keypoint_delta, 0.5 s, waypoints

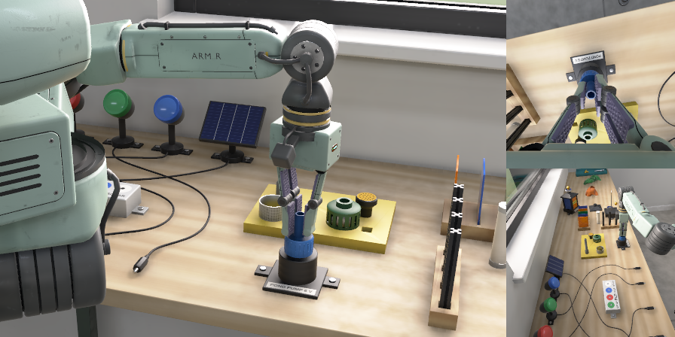R 78 481 923, 0 100 1, -89 0 45, 13. Base. Camera 576, 1 40 92, 100 -2 0

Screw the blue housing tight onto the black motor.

R499500499471500486530500513 B500500500
